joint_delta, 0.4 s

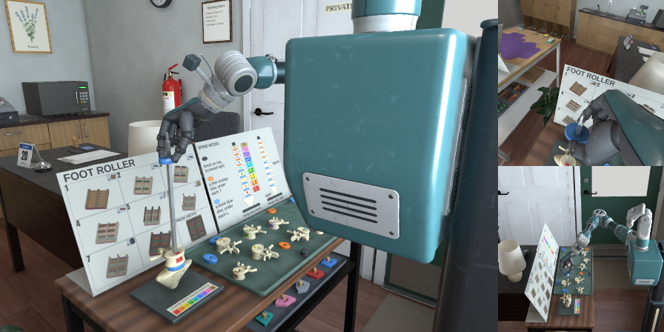R joints 97 52 -92 126 62 -59 91, 496 -22 343, -1 45 -89, 100 1 0, 16, tips 15 26 124, 15 68 125, 6 45 62, -10 43 56, -22 41 51. Torso joints 741. Base. Camera -109 437 522, 62 -74 -27, -77 -64 -1

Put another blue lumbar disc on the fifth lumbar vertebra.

R410493443497345547561485t501510498i501490498m500500500r500500500l500500500 T497 B500500500
